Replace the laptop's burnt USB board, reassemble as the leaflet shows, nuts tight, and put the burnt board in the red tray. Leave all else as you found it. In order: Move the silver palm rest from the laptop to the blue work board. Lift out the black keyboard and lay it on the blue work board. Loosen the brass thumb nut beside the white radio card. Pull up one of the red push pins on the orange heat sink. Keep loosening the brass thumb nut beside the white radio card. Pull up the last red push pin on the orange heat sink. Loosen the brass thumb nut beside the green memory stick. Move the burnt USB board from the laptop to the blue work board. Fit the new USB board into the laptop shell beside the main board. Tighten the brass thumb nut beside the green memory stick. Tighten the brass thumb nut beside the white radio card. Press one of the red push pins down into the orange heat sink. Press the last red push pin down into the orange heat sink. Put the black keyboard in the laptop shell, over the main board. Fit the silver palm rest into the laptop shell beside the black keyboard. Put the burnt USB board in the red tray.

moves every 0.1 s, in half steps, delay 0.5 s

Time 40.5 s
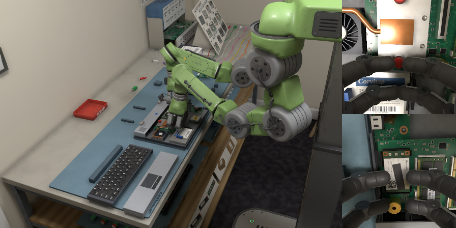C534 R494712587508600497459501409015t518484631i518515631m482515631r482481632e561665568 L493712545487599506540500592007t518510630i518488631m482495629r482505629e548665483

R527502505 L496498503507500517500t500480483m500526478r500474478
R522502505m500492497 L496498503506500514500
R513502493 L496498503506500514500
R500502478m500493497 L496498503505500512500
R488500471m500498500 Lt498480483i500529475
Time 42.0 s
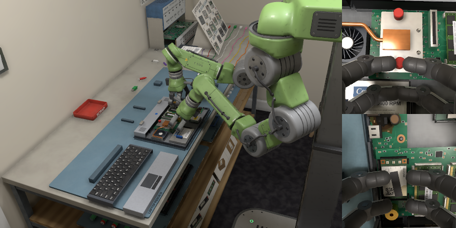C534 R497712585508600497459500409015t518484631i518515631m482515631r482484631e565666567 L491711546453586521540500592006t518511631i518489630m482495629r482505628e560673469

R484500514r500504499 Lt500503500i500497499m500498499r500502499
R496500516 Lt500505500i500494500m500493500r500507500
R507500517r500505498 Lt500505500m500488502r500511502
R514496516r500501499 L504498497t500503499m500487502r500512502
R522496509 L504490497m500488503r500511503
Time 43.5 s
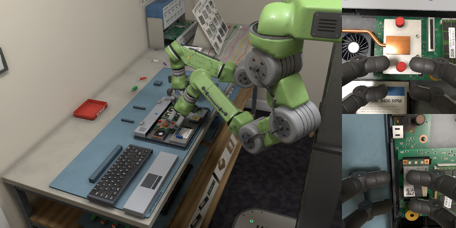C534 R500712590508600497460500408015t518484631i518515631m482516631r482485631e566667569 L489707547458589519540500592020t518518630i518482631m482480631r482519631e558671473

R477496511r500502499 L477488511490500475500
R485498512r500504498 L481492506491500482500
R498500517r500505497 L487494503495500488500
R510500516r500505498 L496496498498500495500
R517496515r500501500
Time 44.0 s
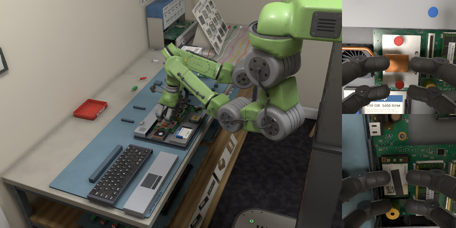C534 R496712586508600497459501409015t518484631i518515631m482514630r482483631e564666568 L482704550485599507540500592020t518518630i518482631m482482631r482518631e542661490

R522496509
R526498502m500496499
R528500503m500493498r500499500
R524500505m500491497
R513500493m500490496
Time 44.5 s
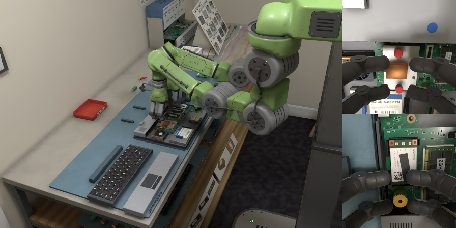C534 R494712590508600497460500408015t518484631i518515631m482517631r482485630e561666570 L478702552500600500540500592020t518518630i518482631m482482631r482518631e532653497

R500500478m500491496
R488498470m500494497
R483498471m500501500
R489498481m500503502
R499500493m500504502
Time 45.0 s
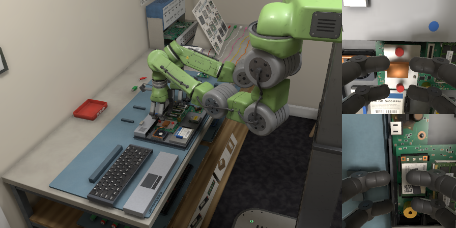C534 R499712590508600497460500408015t518484631i518515631m482520633r482485630e566666569 L478702551500600500540500592020t518518630i518482631m482482631r482518631e532653497

hold
hold
hold
hold
hold
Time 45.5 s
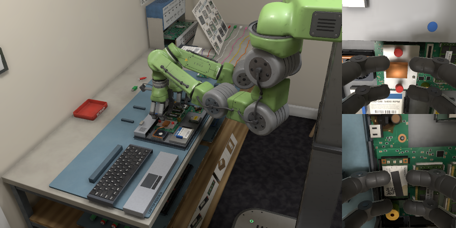C534 R497712585508600497459501409015t518484631i518515631m482513629r482484630e565667567 L478702552500600500540500592020t518518630i518482631m482482631r482518631e532653497

L502498496
Rr500501500
hold
hold
R496498504
R491498509
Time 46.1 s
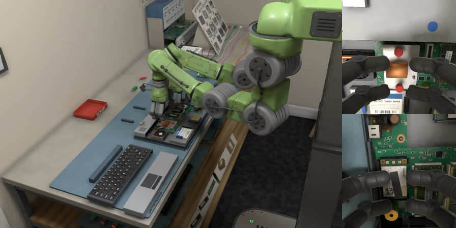C534 R497712585508600497460500409015t518484631i518515631m482515631r482484631e565667567 L478702552500600500540500592020t518518630i518482631m482482631r482518631e532653497

R484498510
R477498511e476488508
R484498514r500504499e482488509
R496498516e494494508
R510500516r500505498e504500506
R517498515r500501499e508500506 Le499502502
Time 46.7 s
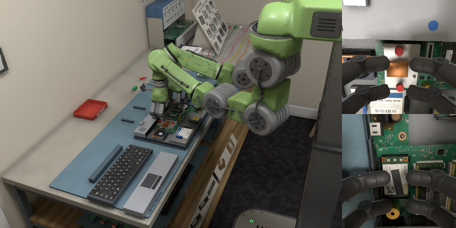C534 R496712586508600497459500409015t518484631i518515631m482515631r482483631e564666568 L479702551500600500540500592020t518518630i518482631m482482631r482518631e532653497

R522498509r500499500
R528500503
R528502503m500493498
R525500504m500491497
R513500493m500490496
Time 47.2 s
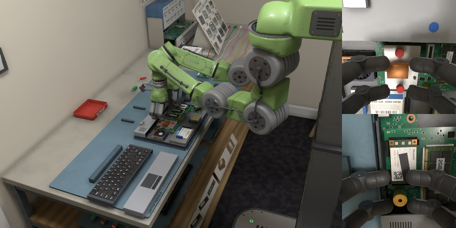C534 R494712590508600497460500408015t518484631i518515631m482517631r482485631e561665570 L478702551500600500540500592020t518518630i518482631m482482631r482518631e532653497

R500500478m500490496
R488498470m500495498
R483498471m500501501
R484498487m500503501
R489498504m500504501
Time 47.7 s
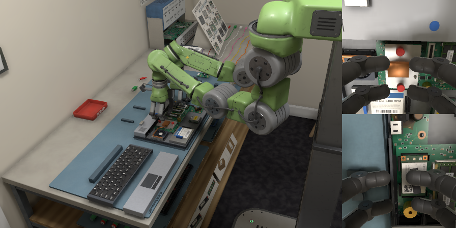C534 R499712590508600497460500408015t518484631i518515631m482520633r482485631e566666569 L478702551500600500540500592020t518518630i518482631m482482631r482518631e532653497

R484498510
R478498512r500502499
R485498512
R496498516r500505498
R509500518
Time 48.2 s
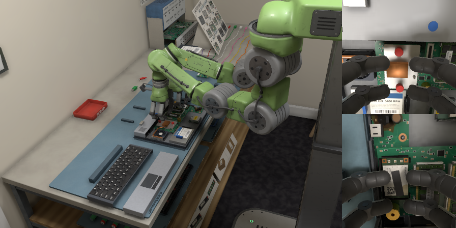C534 R497712585508600497460501409015t518484631i518515631m482513630r482484631e564666567 L478702551500600500540500592020t518518630i518482631m482482631r482518631e532653497

R517498515r500501500
R522498509
R528500503m500496499
R528500503m500493498
R525500504m500491497
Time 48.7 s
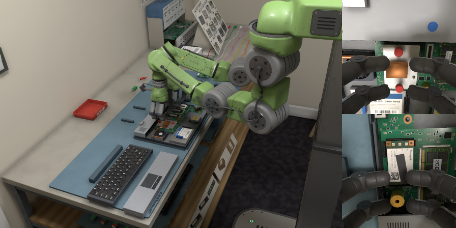C534 R493712589508600496459500409015t518484631i518515631m482516630r482484631e561665569 L478702552500600500540500592020t518518630i518482631m482482631r482518631e532653497

R514500494m500489497
R504500479m500490497
R498498481m500496499
Rm500502500
hold
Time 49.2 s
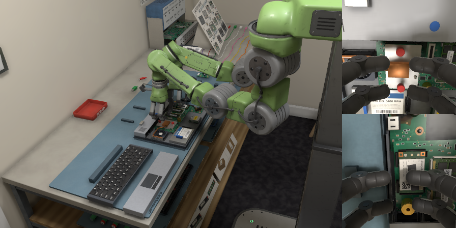C534 R498712590508600497460500408015t518484631i518515631m482522633r482485631e565666569 L478702551500600500540500592020t518518630i518482631m482482631r482518631e532653497

Rm500503501
hold
R501498498
R501494498 L504500500500496500500t500501500i500501499m500501499r500499499
R501486498 L508500502500492500500t500497498i500507496m500507496r500493496
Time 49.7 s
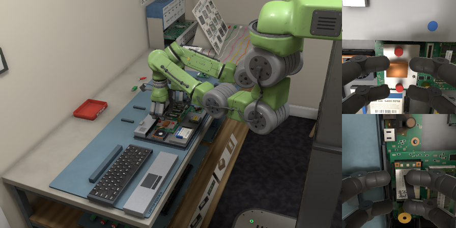C534 R499712588508600497460500409015t518484631i518515631m482512630r482485631e567666568 L478702551500600500540500592020t518518630i518482631m482482631r482518631e532653497

R501478498 L518500505501484498500t500499500i500502500m500502500r500498500
R503474499 L528498507501476498500t500497499i500505498m500505498r500495498
R507474499 L532498512501470498500t500492497i500511495m500511495r500489495
R514476503501500503500 L534498513501468498500t500499500i500501500m500501500r500499500
R526480506503500508500 L537500512499466497500t500501502i500496503m500496503r500504503
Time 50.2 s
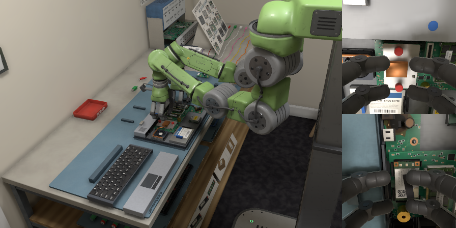C534 R499711588508600497459500409015t518484631i518515631m482515631r482485631e566666568 L479702552500600500538500592019t518518630i518483630m482483630r482517630e532653497

R541484512505500512500 L536500514499466497500t500504503i500492504r500508504
R548486515507500513500 L536500514501464498500
R551488515506500514500 L538500513501464498500
R551488515506500514500 L537500512500466496500m500499500
R551488515507500513500 L536500514500466496500
